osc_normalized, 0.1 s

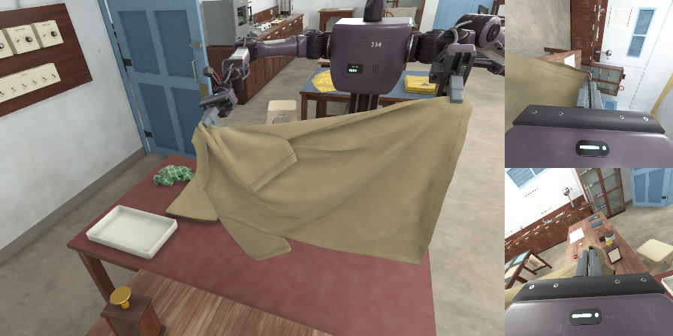R 783 -357 570, 96 3 -27, -6 -94 -33, 3. L 763 239 688, 96 3 -27, 27 1 96, 2. Base. Camera 1441 124 932, -74 -38 -55, -41 91 -7

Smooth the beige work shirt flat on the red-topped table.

[-0.008, 0.002, -0.057, 0.000, 0.031, 0.000, 1.00, -0.006, 0.000, -0.062, -0.001, 0.031, -0.001, 0.97, 0.000, 0.000, 0.000]
